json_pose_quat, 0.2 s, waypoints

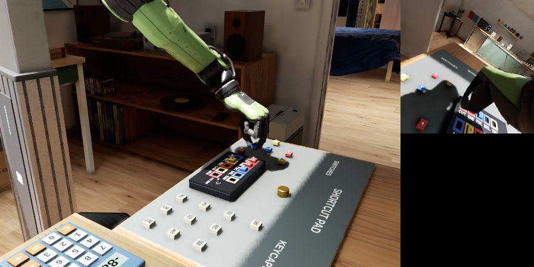R 240 -576 78, 4 -10 -99, 21 -97 10, 4, tips 15 33 125, 16 59 126, 6 44 67, -10 41 59. Base. Camera -452 -1083 445, 65 66 -37, 72 -70 0
{"arm": {"position": [0.240, -0.576, 0.078], "rotation": [0.050, 0.993, 0.108, 0.016], "gripper": 0.004, "thumb": [0.015, 0.033, 0.125], "index": [0.016, 0.059, 0.126], "middle": [0.006, 0.044, 0.067], "ring": [-0.010, 0.041, 0.059]}, "base": [0.000, 0.000, 0.000]}

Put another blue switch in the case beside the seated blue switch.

{"arm": {"position": [0.191, -0.590, 0.077], "rotation": [0.043, 0.993, 0.109, 0.007], "gripper": 0.000, "thumb": [0.016, 0.043, 0.122], "index": [0.018, 0.048, 0.123], "middle": [0.006, 0.044, 0.065]}}
